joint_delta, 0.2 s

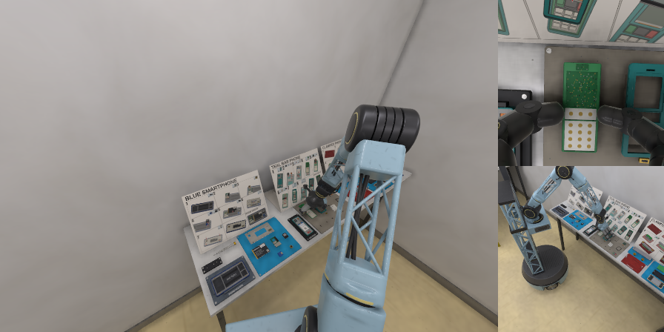R joints 31 37 1 113 25 24 16, 648 -278 837, 23 9 -97, 36 -93 0, 37, tips 0 -31 158, 30 121 160, 0 29 160, -30 120 162. Torso joints 465. Base. Camera 27 189 1635, 82 -13 -56, -16 -99 0

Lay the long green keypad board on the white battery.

R499496498500499504502497t500501499i500500500m500499499r500501498 B500500500
